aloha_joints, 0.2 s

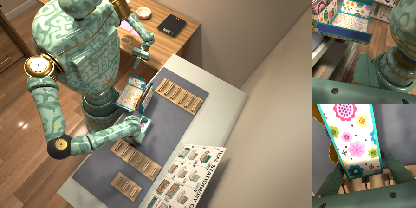R joints 83 39 -100 101 -131 88 125, 456 -179 858, 0 -1 -100, 100 8 0, 77. L joints -47 37 15 130 124 -75 109, 186 200 879, 15 -90 -42, -99 -17 0, 0. Torso joints 339. Base. Camera 667 -402 1875, -20 41 -89, 83 55 7
[-0.820, 0.654, 0.263, 2.275, 2.168, -1.305, 1.900, 0.00, 1.451, 0.681, -1.745, 1.767, -2.284, 1.544, 2.181, 0.70, 0.339, 0.000, 0.000, 0.000]

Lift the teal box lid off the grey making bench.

[-0.820, 0.654, 0.263, 2.275, 2.169, -1.306, 1.900, 0.00, 1.450, 0.682, -1.746, 1.768, -2.284, 1.544, 2.181, 0.67, 0.339, 0.000, 0.000, 0.000]
